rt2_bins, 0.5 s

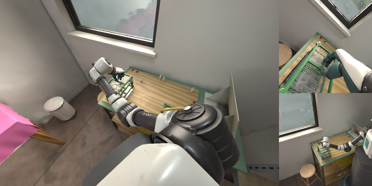R 574 -273 188, -3 0 -100, 39 -92 -1, 13, tips 15 32 125, 24 60 126, 6 60 125, -10 42 58, -22 42 52. Base. Head -40 52. Camera 54 -51 705, 47 -40 -79, -64 -77 1

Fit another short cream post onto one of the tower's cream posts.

0 99 59 145 130 127 126 165 128 123 127 127 133 128 128 134 128 128 127 132 128 126 131 128 128 128 128 128
